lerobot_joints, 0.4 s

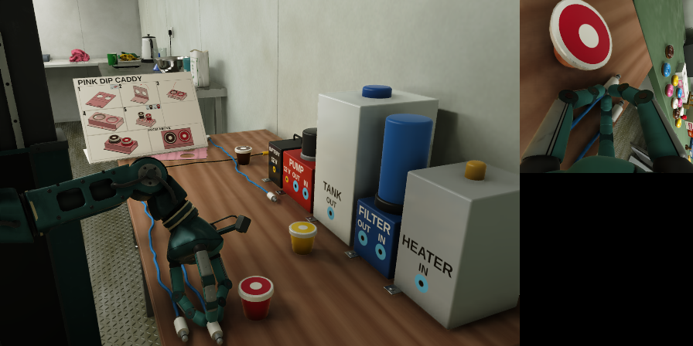R joints -96 -14 109 -30 -67 154, 210 258 20, 73 -9 -68, 23 -90 37, 7, tips 0 -12 153, 11 6 152, -10 6 153. Torso joints 721. Base. Camera 712 66 450, -82 46 -35, 49 87 0
{"j1.pos": -95.9, "j2.pos": -13.7, "j3.pos": 108.6, "j4.pos": -30.2, "j5.pos": -66.6, "j6.pos": 153.8, "grip.pos": 5, "thumb_x.pos": 0.0, "thumb_y.pos": -11.7, "thumb_z.pos": 152.7, "index_x.pos": 10.6, "index_y.pos": 6.1, "index_z.pos": 152.2, "middle_x.pos": -10.0, "middle_y.pos": 5.8, "middle_z.pos": 153.2, "t1.pos": 720.6, "forward.pos": 0.0, "left.pos": 0.0, "turn_left.pos": 0.0}

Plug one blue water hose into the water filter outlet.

{"j1.pos": -95.8, "j2.pos": -13.8, "j3.pos": 110.6, "j4.pos": -29.6, "j5.pos": -68.2, "j6.pos": 152.7, "grip.pos": 0, "thumb_x.pos": 0.0, "thumb_y.pos": -4.8, "thumb_z.pos": 149.7, "index_x.pos": 3.6, "index_y.pos": 2.1, "index_z.pos": 148.3, "middle_x.pos": -1.1, "middle_y.pos": 0.8, "middle_z.pos": 148.2, "t1.pos": 720.6, "forward.pos": 0.0, "left.pos": 0.0, "turn_left.pos": 0.0}
